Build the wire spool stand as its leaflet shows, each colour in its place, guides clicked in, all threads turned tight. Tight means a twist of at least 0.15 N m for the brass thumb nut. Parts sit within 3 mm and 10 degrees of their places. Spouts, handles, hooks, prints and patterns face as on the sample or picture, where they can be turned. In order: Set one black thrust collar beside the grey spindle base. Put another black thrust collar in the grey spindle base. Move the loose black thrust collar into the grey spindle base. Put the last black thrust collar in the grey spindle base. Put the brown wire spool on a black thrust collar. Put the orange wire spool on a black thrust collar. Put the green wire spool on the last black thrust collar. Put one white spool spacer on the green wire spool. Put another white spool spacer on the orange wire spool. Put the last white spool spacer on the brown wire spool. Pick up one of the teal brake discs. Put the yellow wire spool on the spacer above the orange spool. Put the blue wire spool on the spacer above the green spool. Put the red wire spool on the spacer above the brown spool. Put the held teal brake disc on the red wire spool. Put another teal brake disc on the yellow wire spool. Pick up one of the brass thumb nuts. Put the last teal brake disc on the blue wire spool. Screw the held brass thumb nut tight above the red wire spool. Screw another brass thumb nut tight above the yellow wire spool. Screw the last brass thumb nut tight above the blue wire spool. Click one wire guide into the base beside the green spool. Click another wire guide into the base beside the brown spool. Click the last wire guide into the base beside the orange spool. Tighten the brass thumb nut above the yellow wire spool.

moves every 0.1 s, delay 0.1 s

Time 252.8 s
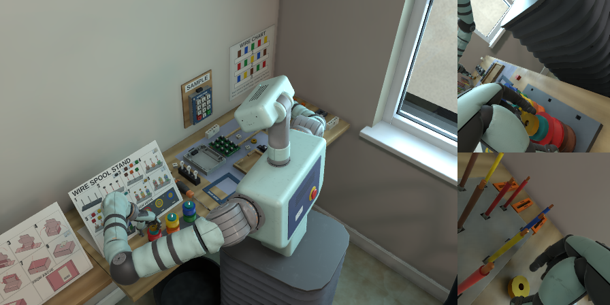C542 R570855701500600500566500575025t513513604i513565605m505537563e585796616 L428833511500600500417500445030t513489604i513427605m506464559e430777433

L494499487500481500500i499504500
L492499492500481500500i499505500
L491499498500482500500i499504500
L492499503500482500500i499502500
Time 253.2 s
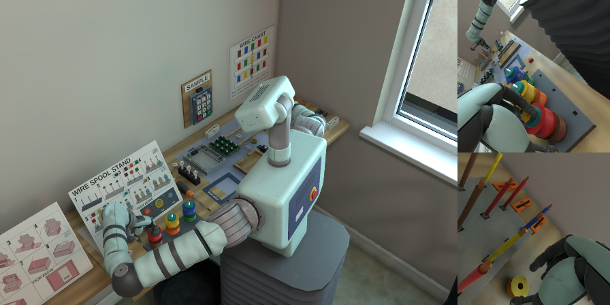C542 R570855701500600500566500575025t513513604i513565605m505537563e584796616 L425833507500600499435499424027t513488604i513434605m506463562e432776425

L495499507500482500500i499500500
L500499509500482500500i499498500
L504499509500482501500i499496500
L508499509500482501500i499494500
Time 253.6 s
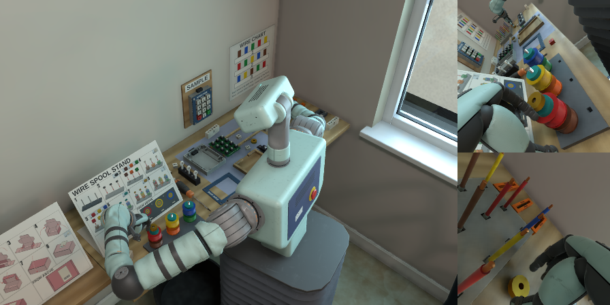C542 R570855701500600500566500575025t513513604i513565605m505537563e585796616 L424833511500600499459499409026t513488604i512437605m506463562e433775423

L513499508500482500500t500501500i500494500
L515500504500482500500i500495500
L517499500501482500500
L513499498501487500500
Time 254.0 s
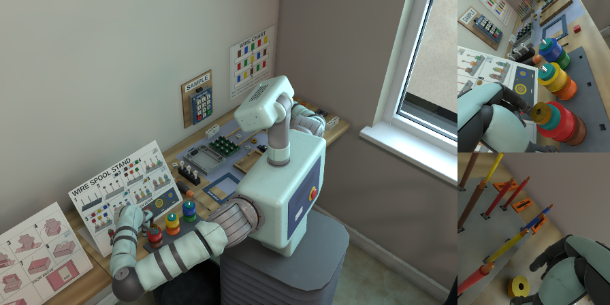C542 R570855701500600500566500575025t513513604i513565605m505537563e585796616 L429833514500600499486499401031t513489604i511428605m506463562e434774420

L507499497i502502500
Li502504501
Li502506501
Li501507500
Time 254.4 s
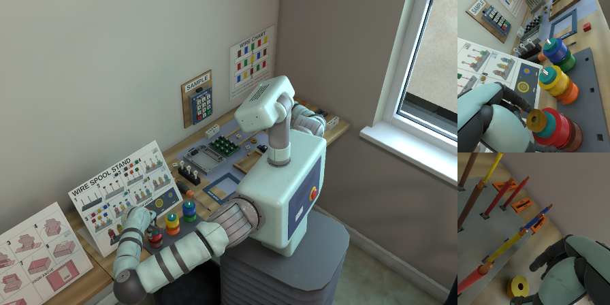C542 R570855701500600500566500575025t513513604i513565605m505537563e585796616 L431833514500600500491500400032t513489604i513427605m506463562e435774419

L501499498i501508500
L505500495i501508500
L508500492i501509500
L509500489i501510500
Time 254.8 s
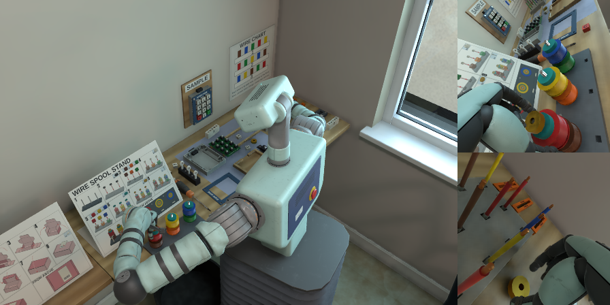C542 R570855701500600500566500575025t513513604i513565605m505537563e585796616 L433833513500600500491500400031t513489604i513428605m506463562e435774418

L506500486i500511499
L501500484i499511499
L496500484i499507499
L491499489
